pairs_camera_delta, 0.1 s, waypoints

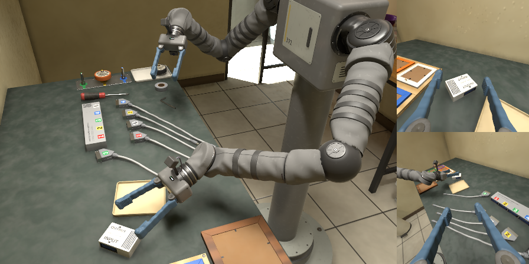R -120 -202 1231, -19 90 -38, -97 -13 19, 62. L -172 217 888, -78 56 -26, -56 -45 70, 104. Camera 776, 1 -81 -59

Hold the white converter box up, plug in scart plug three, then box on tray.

R: position x=-54 y=+59 z=-29 rotation rx=+1.9 ry=+7.8 rz=+4.5 grip=-1 | L: position x=+12 y=+0 z=-14 rotation rx=+0.2 ry=+13.7 rz=+8.2 grip=-9
